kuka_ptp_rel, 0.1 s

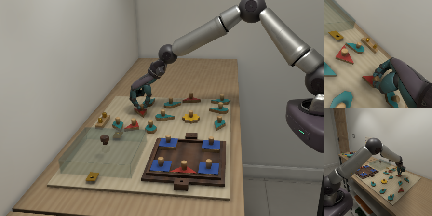R joints 42 51 28 73 -18 25 -9, 683 -239 48, 0 0 -100, 99 -12 0, 10, tips 15 34 124, 24 58 126, 7 60 125, -10 40 63, -21 39 57. Torso joints 643. Base. Camera 684 1126 626, -6 -92 -40, -100 8 -4

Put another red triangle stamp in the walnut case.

PTP_REL {A1 -0.58, A2 -1.62, A3 -0.36, A4 0.16, A5 0.34, A6 1.17, A7 1.08}
GRIP(0.0)
SET_ring({ring_x 0.1, ring_y -0.1, ring_z -1.2})
SET_little({little_x -0.6, little_y -0.3, little_z -1.2})
